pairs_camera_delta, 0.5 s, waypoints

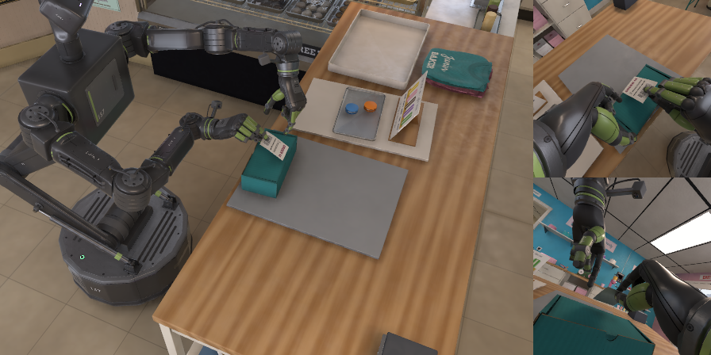R -8 -110 1410, 86 50 9, 34 -44 -83, 0, tips 16 40 123, 17 51 125, 6 45 62, -10 43 56, -22 42 51. L 30 -164 1452, -43 64 64, -64 -71 28, 47, tips 15 -4 124, 15 -89 126, 7 -44 74, -10 -40 66, -21 -39 60. Base. Camera 1114, 1 -67 -75

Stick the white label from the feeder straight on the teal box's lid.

R: position x=-8 y=+18 z=+23 rotation rx=+1.3 ry=+0.3 rz=-0.2 thumb thumb_x=+2 thumb_y=+6 thumb_z=-2 index index_x=+1 index_y=-9 index_z=-3 middle middle_x=+0 middle_y=+0 middle_z=+0 ring ring_x=+0 ring_y=+0 ring_z=+0 little little_x=+0 little_y=+0 little_z=+0 | L: position x=-13 y=+37 z=-7 grip=+1 thumb thumb_x=+0 thumb_y=+0 thumb_z=+0 index index_x=+0 index_y=-1 index_z=+0 middle middle_x=+0 middle_y=+0 middle_z=+0 ring ring_x=+0 ring_y=+0 ring_z=+0 little little_x=+0 little_y=+0 little_z=+0 | base forward=+0 left=+0 turn_left=+0.0
